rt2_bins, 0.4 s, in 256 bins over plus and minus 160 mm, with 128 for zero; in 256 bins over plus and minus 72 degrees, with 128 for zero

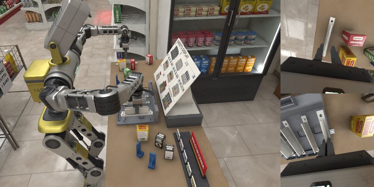R 416 -118 95, 0 0 -100, 1 -100 0, 3. L 378 566 83, 0 0 -100, 3 -100 0, 24. Base. Camera 368 -940 844, 6 79 -61, 100 -9 -1

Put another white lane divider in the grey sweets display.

0 128 130 105 128 128 128 255 128 128 128 128 128 128 199 128 128 128
